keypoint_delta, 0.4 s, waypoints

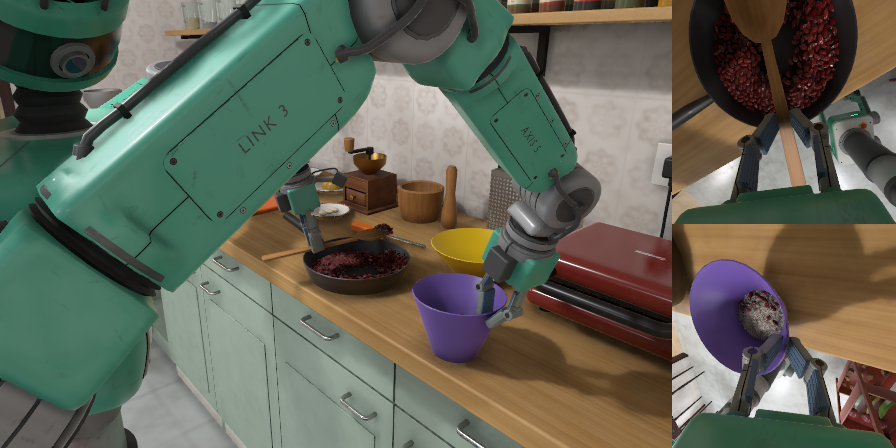R 210 373 645, -19 94 29, 50 35 -80, 7. L -48 387 954, 23 97 8, 30 1 -95, 16. Base. Camera 469, -1 34 94, 100 2 0

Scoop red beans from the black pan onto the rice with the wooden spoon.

R500500500503502495497498505 L500488499495500515504501486 B500500500
